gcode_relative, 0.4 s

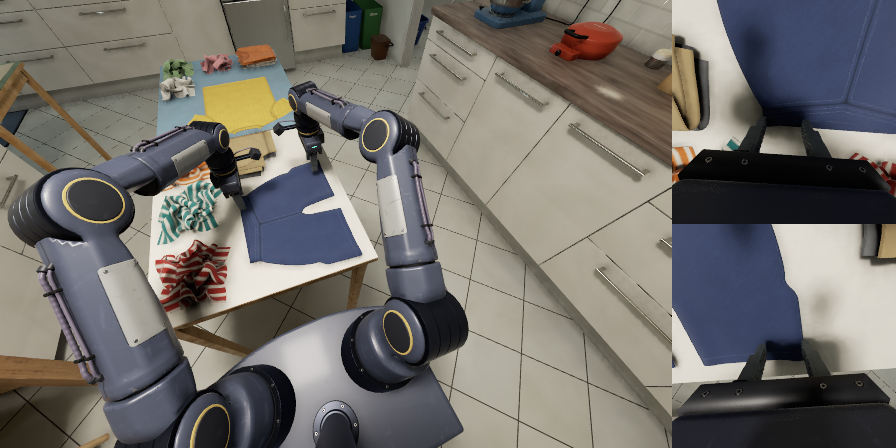R 658 -198 855, 0 0 -100, 100 -5 0, 50. L 591 57 854, 0 0 -100, -100 5 0, 50. Base. Head -23 57. Camera 39 -28 1441, 50 -21 -84, -39 -92 0

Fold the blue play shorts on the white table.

T1 G91 G1 X-3.5 Y-2.3 Z-6.8
T2 G91 G1 X-3.7 Y-6.7 Z-6.4
